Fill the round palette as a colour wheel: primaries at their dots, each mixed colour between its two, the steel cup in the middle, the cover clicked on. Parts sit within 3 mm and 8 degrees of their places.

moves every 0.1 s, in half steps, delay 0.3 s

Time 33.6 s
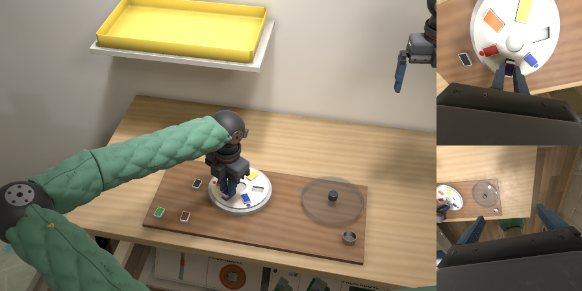C542 R605680494500600500600500494110e702657419 L495761495500600500574500432018e401686413

L502506498
L502502498
hold
L502498498
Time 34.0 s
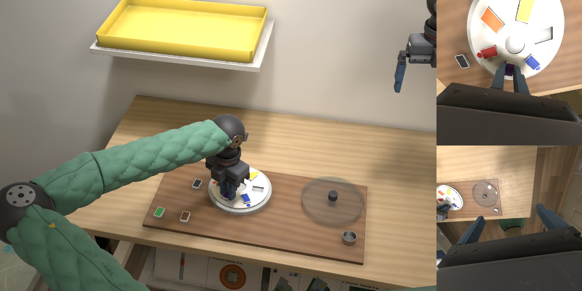C542 R605680494500600500600500494110e702657419 L495764495500600500574500432018e401688413

Le510496511
hold
hold
L502498498500500500515
hold
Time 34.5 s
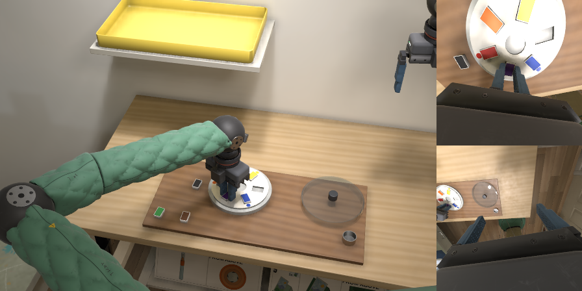C542 R605680494500600500600500494110e702657419 L495765495500600500574500432018e401687413

hold
hold
hold
hold
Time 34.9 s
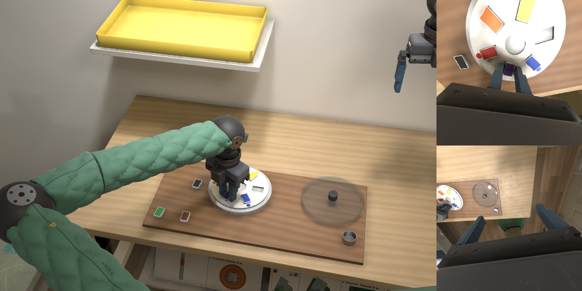C542 R605680494500600500600500494110e702657419 L495765495500600500574500432033e401687413

L495480497
L485466494500498500500
L455462487500492500500
L423472478500486502500e462510451
L397482474500478500500e451520435
